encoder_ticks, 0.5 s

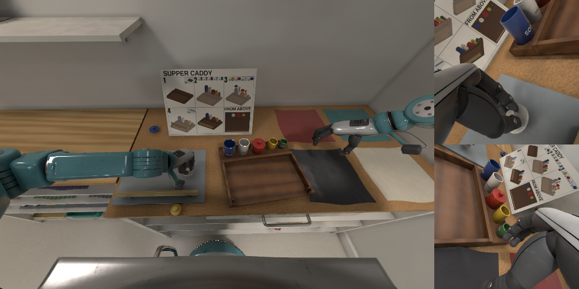R joints 77 81 -80 96 115 -55 -52, 455 -398 944, 0 0 -100, 57 82 0, 68, tips 15 5 124, 21 88 125, 4 88 125. L joints 70 46 -95 125 26 -64 67, 417 114 849, 0 0 -100, -90 43 0, 6, tips 15 -33 124, 21 -54 126, 4 -56 125. Torso joints 308. Base. Head 0 52. Camera 143 0 1356, 62 0 -79, 0 -100 0
2929,2974,1135,3142,3352,1428,1460,68,15,5,124,21,88,125,4,88,125,2840,2577,971,3475,2342,1324,2816,6,15,-33,124,21,-54,126,4,-56,125,308,0,0,2048,2049,2639

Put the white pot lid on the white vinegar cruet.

2929,2974,1135,3141,3352,1427,1460,69,16,4,124,21,88,125,4,89,125,2948,2582,1032,3550,2494,1234,2797,0,18,-52,117,20,-40,120,4,-50,122,308,0,0,2048,2048,2640
